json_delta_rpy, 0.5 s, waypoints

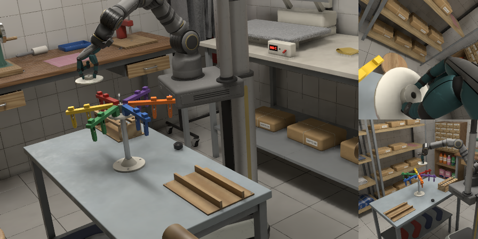R 516 282 331, 0 -1 -100, 97 -25 0, 14, tips 13 21 104, 13 58 105, 6 37 53. Base. Camera 685 2015 775, -25 -90 -35, -95 30 -9

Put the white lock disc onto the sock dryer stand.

{"arm": {"position": {"x": -79.8, "y": 96.5, "z": -12.8}, "rotation": {"roll": 0.1, "pitch": -0.1, "yaw": -5.1}, "grip": 0.00, "thumb": {"thumb_x": 0.9, "thumb_y": 11.9, "thumb_z": -3.0}, "index": {"index_x": 2.3, "index_y": -12.4, "index_z": -2.7}, "middle": {"middle_x": 0.0, "middle_y": 0.0, "middle_z": -0.1}}}
